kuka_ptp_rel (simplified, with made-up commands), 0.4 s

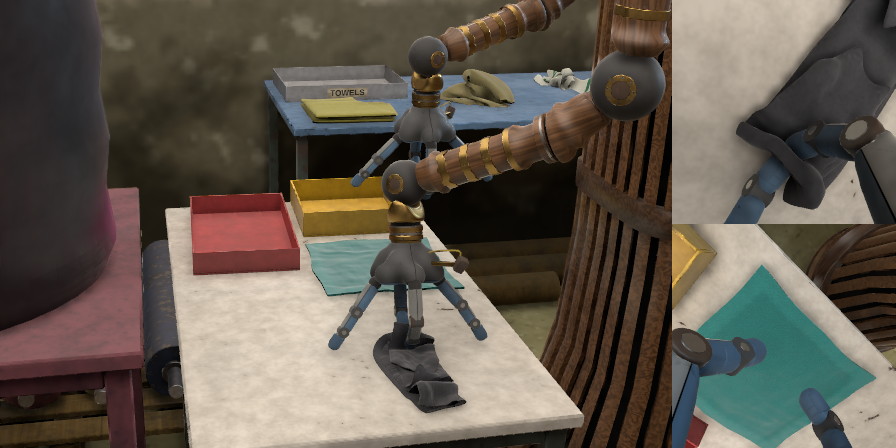R joints -38 -43 23 114 16 -74 -73, 246 -329 161, 0 0 -100, 2 100 0, 49, tips 0 -35 179, 146 0 157, 0 34 178, -146 0 157. L joints -65 -4 26 69 -12 -75 -50, 389 107 20, 1 28 -96, 3 96 28, 0, tips 0 15 171, 133 0 168, 0 -4 165, -132 0 169. Torso joints 774. Base. Camera 815 1563 808, -18 -92 -35, -98 19 1

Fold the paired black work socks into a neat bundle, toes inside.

R: GRIP(49.5)
L: PTP_REL {A1 0.00, A2 0.48, A3 0.00, A4 -0.80, A5 -1.11, A6 -0.52, A7 0.32}
L: SET_thumb({thumb_x 0.0, thumb_y -5.7, thumb_z 2.1})
L: SET_index({index_x -10.2, index_y 0.0, index_z 6.0})
L: SET_middle({middle_x 0.0, middle_y 3.5, middle_z 2.1})
